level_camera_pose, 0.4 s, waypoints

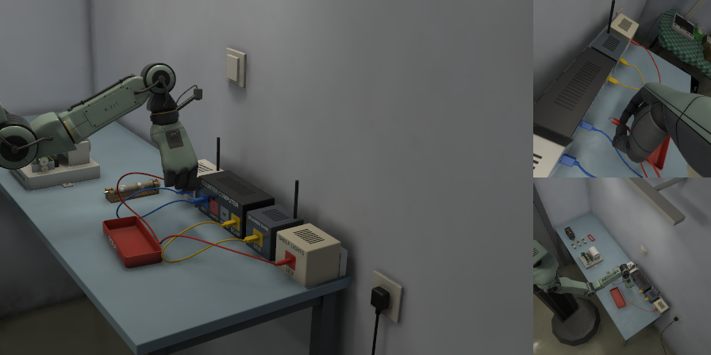R -181 641 1585, -10 91 41, 44 41 -80, 0, tips 24 44 129, 25 65 131, 9 55 75, -13 52 67. Base. Camera 747, 1 36 93, 100 -4 0
R455660646490591541544541420000t500500500i500500500m500500500r500500500 B500500500

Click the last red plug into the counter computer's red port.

R463674646493592539529540413000t505527481i506476482m500500499
